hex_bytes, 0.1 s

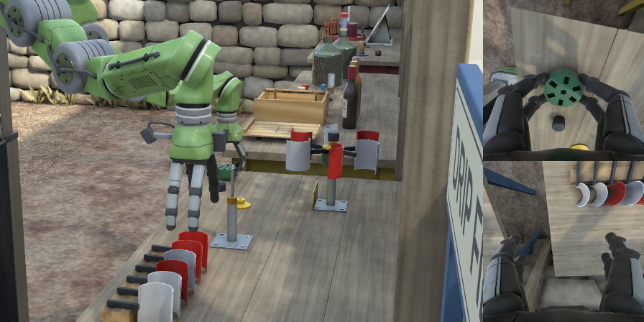R -75 447 1285, 0 100 0, 20 0 98, 126, tips 18 -74 147, 18 74 147, -18 74 147, -18 -74 147. L -37 688 2332, 0 100 0, 100 0 -6, 41, tips 19 29 146, 18 -29 146, -18 -29 146, -18 29 146. Base. Camera 718, 0 27 96, 100 -1 0

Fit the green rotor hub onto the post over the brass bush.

8008008008008008000008008208008007E08008007E08008008208007FF7FE7BD800800800CA3800800800800800800800800800800800800800800800
